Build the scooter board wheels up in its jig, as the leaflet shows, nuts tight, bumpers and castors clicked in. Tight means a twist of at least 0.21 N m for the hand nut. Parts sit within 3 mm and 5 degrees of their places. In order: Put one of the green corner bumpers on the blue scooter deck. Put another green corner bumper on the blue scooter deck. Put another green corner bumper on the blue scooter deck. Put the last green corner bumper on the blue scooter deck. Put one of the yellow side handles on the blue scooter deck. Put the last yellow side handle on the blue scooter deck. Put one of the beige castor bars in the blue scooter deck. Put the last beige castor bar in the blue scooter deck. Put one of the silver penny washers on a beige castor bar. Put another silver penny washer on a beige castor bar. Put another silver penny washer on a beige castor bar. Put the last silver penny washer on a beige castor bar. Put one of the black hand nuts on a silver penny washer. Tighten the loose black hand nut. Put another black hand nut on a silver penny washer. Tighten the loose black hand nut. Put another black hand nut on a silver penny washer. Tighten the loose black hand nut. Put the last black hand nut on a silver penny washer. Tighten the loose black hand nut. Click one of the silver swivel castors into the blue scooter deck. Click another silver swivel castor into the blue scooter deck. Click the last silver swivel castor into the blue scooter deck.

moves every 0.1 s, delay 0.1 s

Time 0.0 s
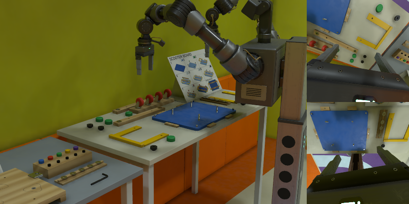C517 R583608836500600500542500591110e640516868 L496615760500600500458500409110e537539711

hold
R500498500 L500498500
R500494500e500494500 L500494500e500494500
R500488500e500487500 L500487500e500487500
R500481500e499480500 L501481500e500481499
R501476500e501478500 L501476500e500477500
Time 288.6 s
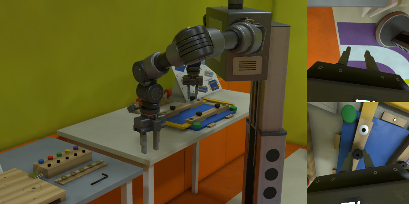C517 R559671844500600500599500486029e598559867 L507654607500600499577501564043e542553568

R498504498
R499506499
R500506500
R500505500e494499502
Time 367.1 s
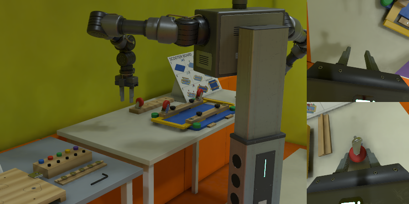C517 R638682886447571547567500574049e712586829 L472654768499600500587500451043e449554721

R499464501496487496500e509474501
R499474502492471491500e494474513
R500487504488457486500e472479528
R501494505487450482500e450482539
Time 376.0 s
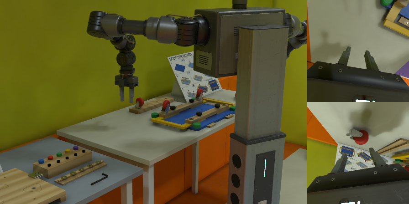C517 R635666897446564554465541416068e709575834 L472654768499600500587500451043e449554721

R503502498
R501502499
hold
hold
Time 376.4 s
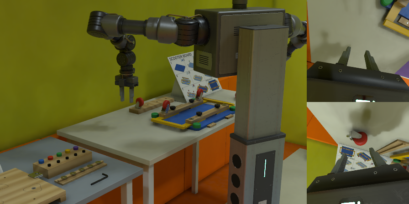C517 R636666896446564554465541416068e710575834 L472654768499600500587500451043e449554721

hold
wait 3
R501497501499506501481
R501494502497514503500
R500492504495522505500
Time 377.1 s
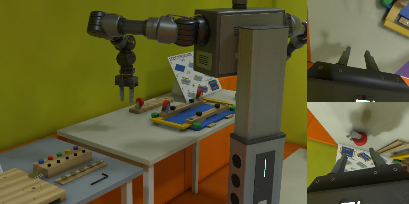C517 R636666896448565556460540417067e710575834 L472654768499600500587500451043e449554721

R500492507494530506500e492500506
R499494509494537508500e485501511
R499494510495542511500e479504514
R499496510496543512500
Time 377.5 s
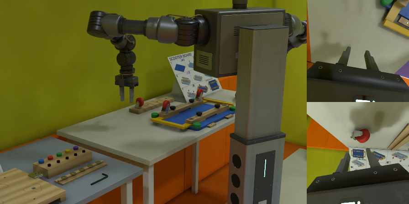C517 R636663899469566569425528440049e705576837 L473654768499600500587501451043e449554721

R499496510497544512500
R499497509499543512500
R499497509502542512500
R499499508503537510500
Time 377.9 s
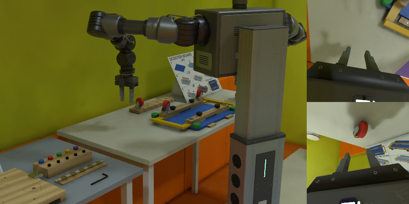C517 R636662903501566575401511491049e692582842 L472654768499600500587501451043e449554721

R498500507503531508500
R498503505502523505500
R498504504501515503500
R499505502500508501500
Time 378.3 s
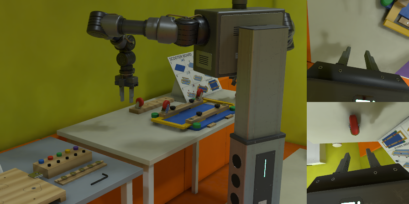C517 R635662905521564574404501527049e681591844 L472654768499600500587500451043e449554721

R500504501
hold
hold
R499500500
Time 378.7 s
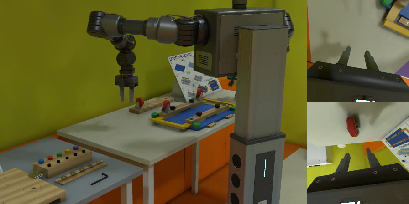C517 R635663906526564572406500534049e677593844 L472654768499600500587501451043e449554721

hold
hold
R500505500
R500512500
R500523500
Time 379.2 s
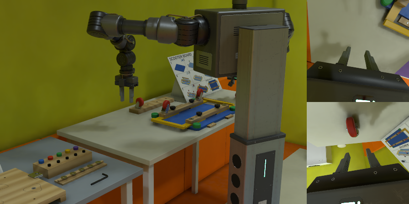C517 R635664906526564572406500534049e676594844 L472654768499600500587500451043e449554721

R500532500
R500534500
R500529500
R500520499
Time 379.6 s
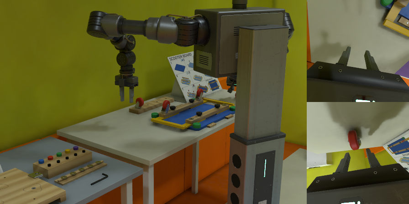C517 R635676906526564572406500534049e674597843 L472654768499600500587500451043e449554721

R500512499
hold
hold
R500500500
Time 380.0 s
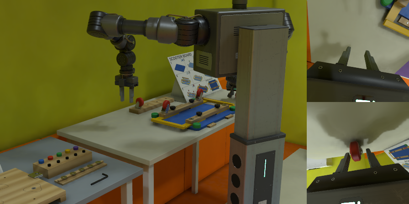C517 R635681906526564572406500534049e673598843 L472654768499600500587501451043e449554721

R500500500
hold
R500500500501500500469
hold
R500500500500500500500
hold
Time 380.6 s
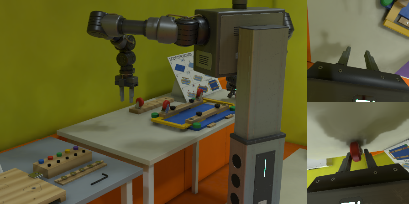C517 R635681906526564573406500534028e673598843 L472654768499600500587500451043e449554721

hold
hold
R500495499
R500486499
R500473499499500501500e507490502
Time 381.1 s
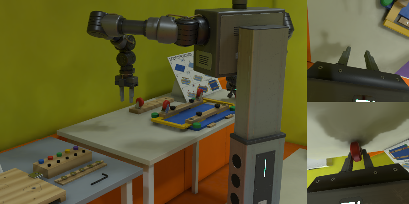C517 R635680906526564572406500533027e674598843 L472654768499600500587500451043e449554721

R499461497497501501500
R494461487491502504500
R487473471482503508500e491491505
R483485459474505510500e484472515
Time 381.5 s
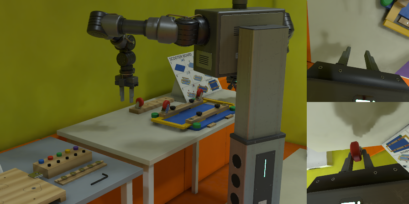C517 R633666902523571566406499534027e675594844 L473654768499600500587500451043e449554721

R480490449467507513500e486458518
R478494442460509517500e496457514
R476496438455509520500e504464508
R474495438454508523500e507471505
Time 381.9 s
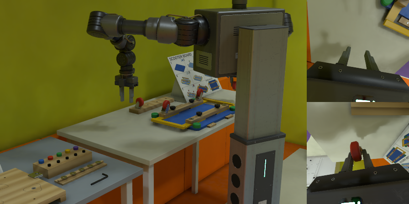C517 R625663882511596525410499543027e673579849 L472654768500600500587500451043e449554721

R473494440456508525500e510479502
R472493440457509527500e514495498
R470493439459508527500e516512493
R470494438462508527500
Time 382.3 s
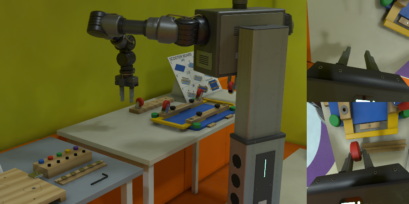C517 R615661858479592468416500554027e678576849 L472654768499600500587500451043e449554721

R473498444470506523500
R479503454479504516500
R485509467488502509500
R490514479
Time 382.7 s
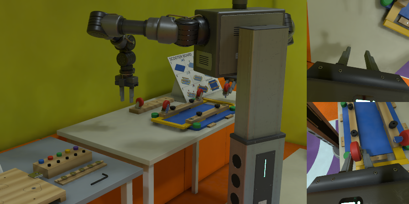C517 R606661837455566440420500560027e682587845 L473654768499600500587501451043e449554721

R495513490499501501500
R498508496
R500504499
R501501500
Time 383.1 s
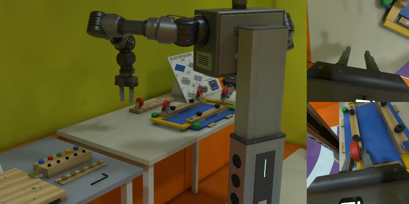C517 R604666833454564439420500561027e682590844 L472654768500600500587500451043e449554721

hold
hold
hold
R500500500
hold
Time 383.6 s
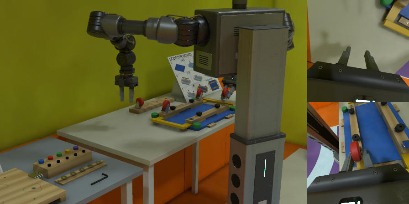C517 R604666833454564439420500561027e682590844 L472654768499600500587500451043e449554721

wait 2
R500501499
R501503498
R502504497
R502505498500501500500
R501505499
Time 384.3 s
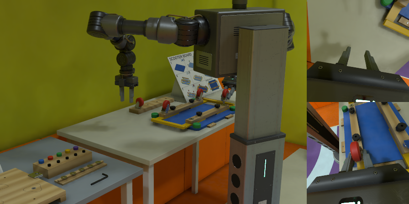C517 R604667833454564439420500561027e682591843 L472654768499600500587500451043e449554721

R500506500
R499506499
R500506499
R500506500
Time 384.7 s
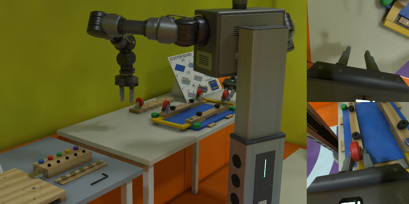C517 R604670832453565440421500561027e682592843 L472654768499600500587500451043e449554721

R500507500
R500506500
R500506500
R500506500
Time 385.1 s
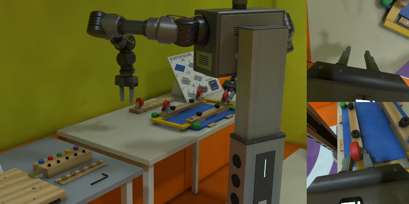C517 R604672833453564440421500561027e681593843 L472654768499600500587500451043e449554721

R500506500
R500507500
R500508499
R500509499
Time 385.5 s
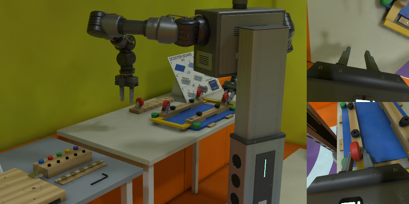C517 R604673833453563439421500561027e680594843 L473654767499600500587501451043e449554721

R500510499
R500500501500500500500
R500500500
hold
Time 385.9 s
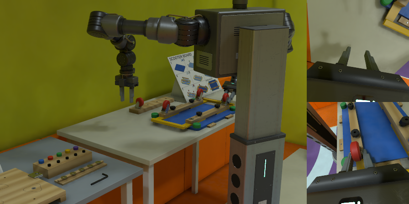C517 R604673833453564439421500561027e680594843 L472654767499600500587501451043e449554721

hold
hold
hold
R499500500501500500500
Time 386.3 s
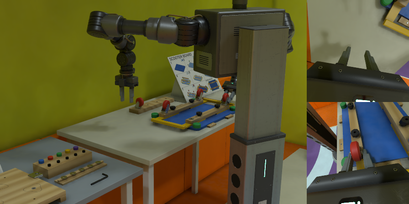C517 R604673833453564439421500561027e680594843 L472654767499600500587501451043e449554721

hold
R499499499
hold
hold
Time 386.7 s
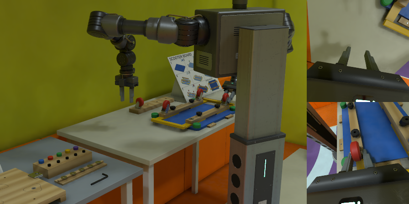C517 R604673833453564439421500561027e681594843 L473654768499600500587500451043e449554721

hold
R500499499500500500514 L500500499500500500506
hold
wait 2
R500499500 L500500501
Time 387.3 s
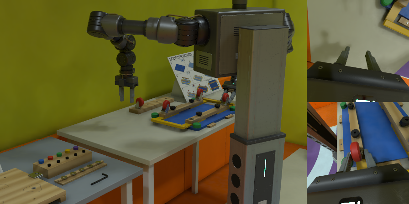C517 R604672832453564439421500561041e681594843 L472654768499600500587500451049e449554721

R500492501 L501496507500497500500
R500482501 L503493515500493500500
R500468500 L505492528500485500500
R501460500502499499500 L508493539500478500500
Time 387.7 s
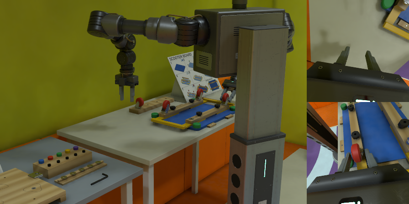C517 R604669832453564439421500561041e682592843 L473653770500600500589500454049e449553723

R502463501509491494500 L509495548500469500500
R505473503517482488500 L510498553500462500500
R504484507525475485500e466462520 L509500556500457500500
R505492511530472485500e459453521 L508501555501456500500
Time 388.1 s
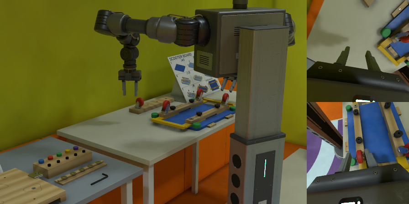C517 R606655833469577445412499548041e679579848 L476651791500600499600500500049e458555743

R505496514532471487500e459451517 L509502554501456500500
R505497516532472490500e462456512 L511503554501457500500
R504498516529476494500e471469507 L511505554500461501500
R502499516525480497500 L510508554500466501500
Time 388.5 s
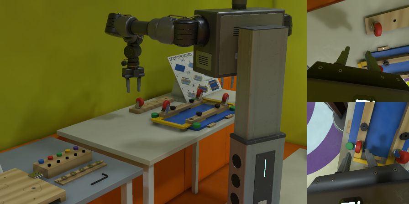C517 R607653839497597477401500512041e664562853 L479652812501600500583500556049e470559760

R501501513518485499500 L509514545501476501500
R500502510512490500500 L506518535501485501500
R499503506506495500500 L503519521
R499503502 L501517511
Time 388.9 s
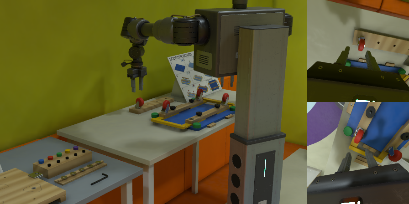C517 R607654844500600500400500493041e661560853 L482658829500600499562500579049e486567773

L499511503501500500500
L499506501
hold
L500501500
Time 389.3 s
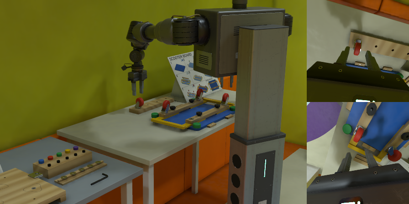C517 R607654844500600500400500492041e661560853 L482662831501600500561500579049e487569774

hold
hold
L499505500
L499512500
L500524500
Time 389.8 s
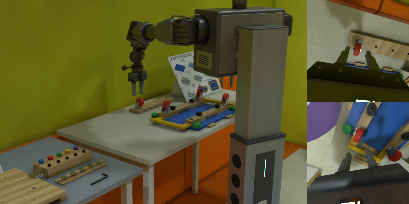C517 R607654844500600500400500493041e661561853 L482663831500600500561500579049e488571775

L500532501
L500534501
L500529501
L500520500
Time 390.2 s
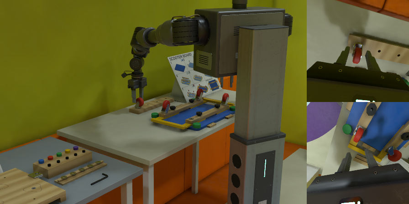C517 R607654844500600500400500493041e661561853 L482675831501600500561500579049e495580777

L500512499
L500505500
hold
hold
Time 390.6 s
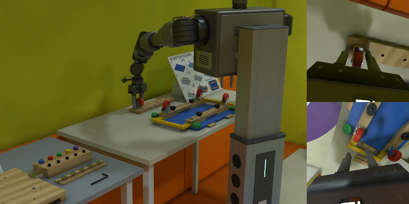C517 R607654844500600500400500493041e661561853 L482679831500600500561500579049e497583777

L500499500500500500469
hold
hold
hold
hold
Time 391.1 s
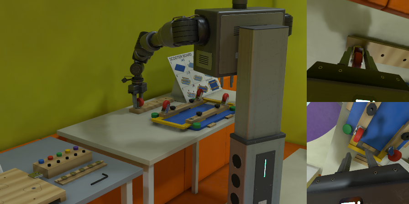C517 R607654844500600500400500493041e661561853 L482679831500600500561500579028e497583777

L500500500
L500499500
L500491500
L500481499500499500500
L503467496500496500500
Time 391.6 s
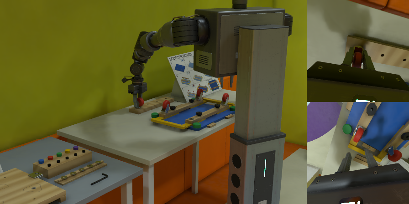C517 R607654844500600500400500493041e661561853 L482677831500600500561500579028e495580777

L509459491499491500500
L521456481499484500500e463469481
L533460472500478500500e464468480
L541467464500474500500e470468480
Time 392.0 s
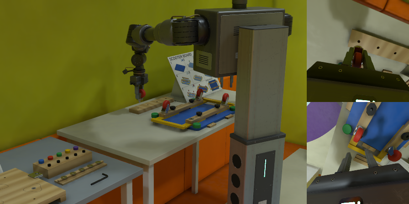C517 R607654844500600500400500493041e661561853 L488662827500600500548500588028e481568769

L546473459500470499500e479470486
L549480455499467499500e488475491
Re501499500 L550484455499464499500e495481496
Re501500500 L551488454498463499500e502484502
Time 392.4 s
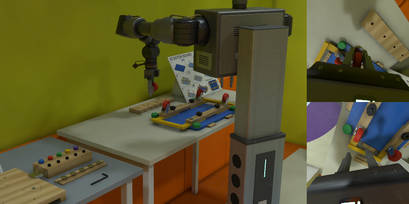C517 R607654844500600500400500493041e661561853 L506652811499600501508499600028e475558765

L551490455499463499500e507488506
L552492454499463499500e515485512
L552494454499464499500e521492516
L551499454499467499500e527499520
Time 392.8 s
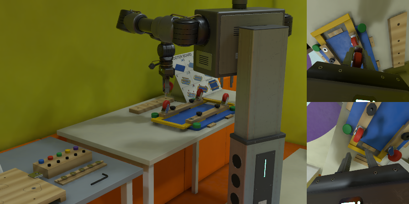C517 R607654844500600500400500493041e661561853 L526648794499600501459499591028e479553769

L552505455499469499500e535499525
L548514458499474499500e542507527
L542523462499478500500e543521526
L531532472499486500500e532534518
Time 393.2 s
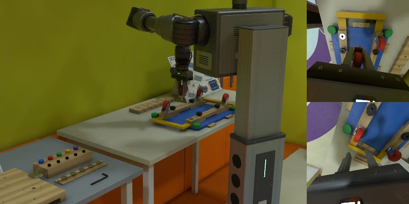C517 R607654844500600500400500493041e661561853 L546651778500600501427499569028e494556779

L519535483499493499500e521537508
L508532492e509530502
L502523496e504521499
L501514499e501513499
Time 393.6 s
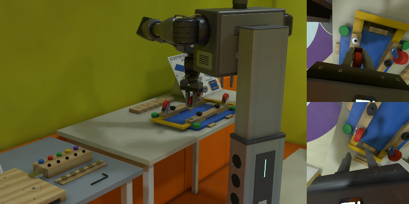C517 R607654844500600500400500493041e661561853 L553664772500600500421500561028e500568781

L501507500e500507499
Le500504499
hold
hold
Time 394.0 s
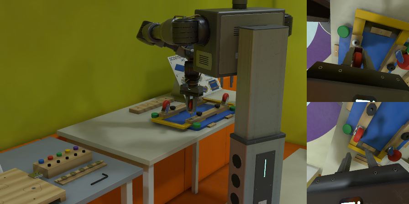C517 R607654844500600500400500493041e661561853 L553667772500600500421500561028e500570781

L499500499
hold
hold
hold
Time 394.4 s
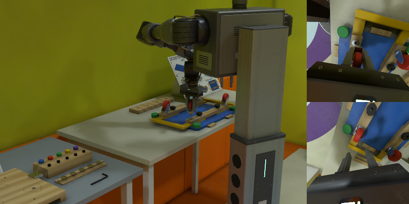C517 R607654844500600500400500493041e661561853 L553667771500600500421500561028e500571781

L500500499
L500500497
L500501495
L500501494
L500501493
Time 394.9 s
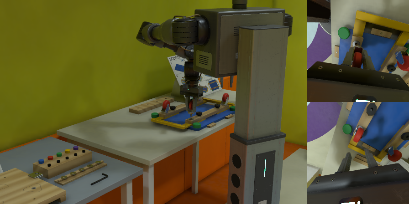C517 R607654844500600500400500493041e661561853 L553667770500600500421500561028e500571781

L500501494
L500502494
L500504496
L500505498
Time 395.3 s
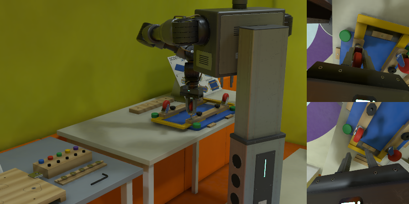C517 R607654844500600500400500493041e661561853 L553668768500600500421500561028e500573781

L500506500
L500506500
L500506499
L500506500
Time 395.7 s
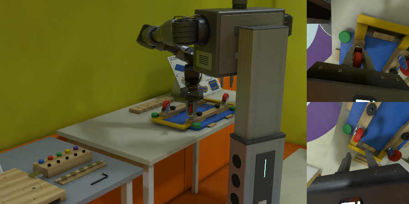C517 R607654844500600500400500493041e661561853 L553671768500600500421500561028e500575780

L500506500
L500506500
L500505500
L500506500
